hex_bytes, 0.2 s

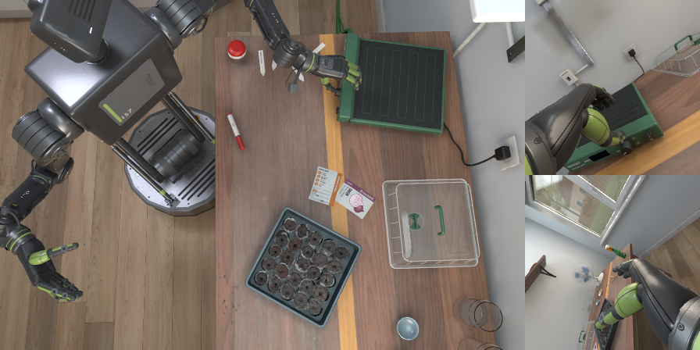R -437 922 -26, 100 -7 -3, -2 20 -98, 96, tips 15 -12 123, 21 106 124, 4 106 125, -13 107 122, -28 104 102. L 257 1104 522, 50 86 -14, -86 51 8, 60, tips 15 -10 124, 21 -84 126, 4 -84 125, -12 -85 122, -27 -83 111. Camera 1228, 0 98 22, 100 0 0

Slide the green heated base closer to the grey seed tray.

7FF80380680080080000080080080080080080080080080080080080080080080080D87B94380977185160D800800800800800800800800800800800800800800800
